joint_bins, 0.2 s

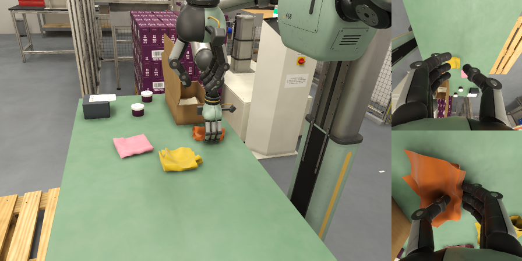R joints 74 28 -118 112 -62 -26 81, 354 -122 20, 0 -1 -100, 0 100 -1, 22, tips 0 -21 144, 23 18 147, 0 18 146, -23 19 146. L joints 135 45 -130 101 -73 34 -39, 529 283 398, -2 -13 -99, 100 -1 -1, 23, tips 0 21 145, 23 -19 147, 0 -19 146, -23 -19 146. Torso joints 894. Base. Camera 681 826 587, -24 -84 -48, -97 25 4

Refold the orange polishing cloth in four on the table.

128 129 128 129 128 128 127 29 128 129 128 128 126 128 128 126 128 128 126 128 128 128 128 128 128 128 128 46 128 128 128 128 128 128 128 128 128 128 128 128 128 128 128 128
